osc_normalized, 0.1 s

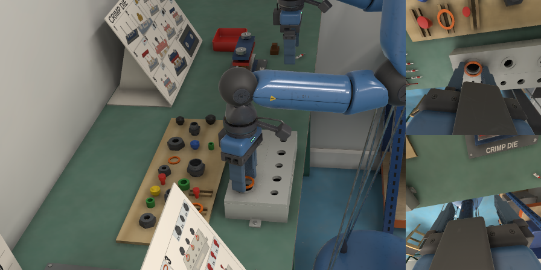R 315 -159 130, 0 0 -100, 0 -100 0, 94. L 372 312 62, 0 0 -100, -30 -96 0, 41. Base. Camera 181 1307 857, 22 -80 -55, -97 -21 -8

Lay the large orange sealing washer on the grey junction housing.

[0.000, 0.000, 0.000, 0.000, 0.000, 0.000, -1.00, 0.005, 0.000, -0.008, 0.000, 0.000, 0.000, 0.21, 0.000, 0.000, 0.000]
